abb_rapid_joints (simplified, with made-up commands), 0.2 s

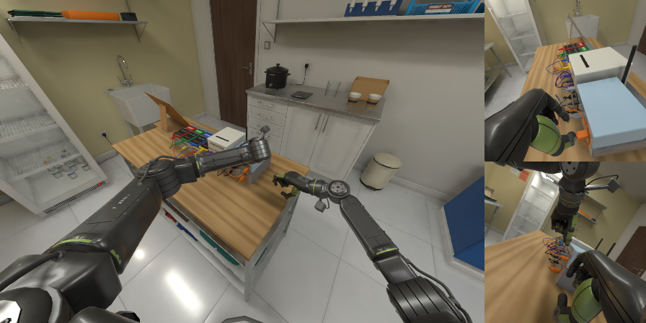R joints 44 18 -40 66 101 -50 -58, 582 2 108, 9 58 -81, 39 73 56, 17, tips 17 24 106, 17 70 107, 6 43 74, -10 40 66, -21 39 59. L joints 74 20 -78 77 29 -102 138, 640 171 167, 45 -6 -89, -17 -98 -2, 11, tips 15 -28 124, 15 -65 125, 7 -43 74, -10 -40 66, -21 -39 60. Torso joints 468. Base. Head 16 39. Camera 108 23 628, 75 21 -63, 27 -96 0
T_ROB_R: MoveAbsJ [44.2,18.4,-39.8,66.1,100.7,-50.3,-58.3], v10, fine, tool0;
T_ROB_R: g_MoveTo 17.4;
T_ROB_R: Set_thumb [17.0,24.4,106.4];
T_ROB_R: Set_index [17.4,70.1,107.3];
T_ROB_R: Set_middle [6.4,43.4,73.8];
T_ROB_R: Set_ring [-9.8,40.3,65.9];
T_ROB_R: Set_little [-21.3,38.9,59.5];
T_ROB_L: MoveAbsJ [73.9,20.4,-77.9,77.3,29.0,-102.0,137.6], v10, fine, tool0;
T_ROB_L: g_MoveTo 10.7;
T_ROB_L: Set_thumb [15.3,-28.5,124.1];
T_ROB_L: Set_index [15.0,-64.9,125.3];
T_ROB_L: Set_middle [6.7,-43.5,74.3];
T_ROB_L: Set_ring [-9.5,-40.0,66.1];
T_ROB_L: Set_little [-21.0,-38.9,59.8];
Set_torso [468.2];
Set_base [0.0,0.0,0.0];
Set_head [15.6,39.0];

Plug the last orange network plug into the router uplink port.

T_ROB_R: MoveAbsJ [44.2,18.4,-39.9,66.2,100.7,-50.3,-58.3], v10, fine, tool0;
T_ROB_R: Set_thumb [16.9,23.7,106.8];
T_ROB_R: Set_index [17.0,70.7,107.2];
T_ROB_R: Set_middle [6.6,42.8,73.5];
T_ROB_R: Set_ring [-9.9,40.4,65.4];
T_ROB_R: Set_little [-20.7,39.2,59.1];
T_ROB_L: MoveAbsJ [73.8,21.5,-77.8,78.1,29.1,-101.2,136.8], v30, fine, tool0;
T_ROB_L: g_MoveTo 12.6;
T_ROB_L: Set_thumb [15.3,-26.5,124.1];
T_ROB_L: Set_index [15.0,-66.9,125.3];
T_ROB_L: Set_middle [6.6,-43.5,74.5];
T_ROB_L: Set_ring [-9.6,-39.9,66.0];
T_ROB_L: Set_little [-20.8,-38.8,59.9];
Set_base [0.1,0.0,0.0];
